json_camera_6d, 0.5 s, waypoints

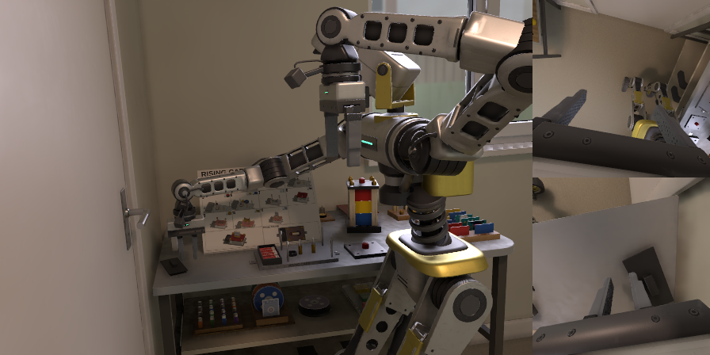R -240 243 1385, 6 98 19, -98 10 -20, 28. L 131 -40 772, 6 98 19, -13 -18 97, 110. Base. Camera 1293, -6 -98 -19
{"right": {"position": [-0.240, 0.243, 1.385], "rotation": [0.210, 0.178, -0.961, -0.976, 0.096, -0.196], "gripper": 0.028}, "left": {"position": [0.131, -0.040, 0.772], "rotation": [-0.989, 0.079, -0.121, -0.134, -0.180, 0.974], "gripper": 0.110}, "base": [0.000, 0.000, 0.000]}

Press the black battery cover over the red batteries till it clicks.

{"right": {"position": [-0.240, 0.242, 1.385], "rotation": [0.215, 0.176, -0.961, -0.975, 0.097, -0.201], "gripper": 0.028}, "left": {"position": [0.131, -0.040, 0.772], "rotation": [-0.989, 0.080, -0.121, -0.134, -0.181, 0.974], "gripper": 0.110}, "base": [0.042, 0.000, 0.000]}
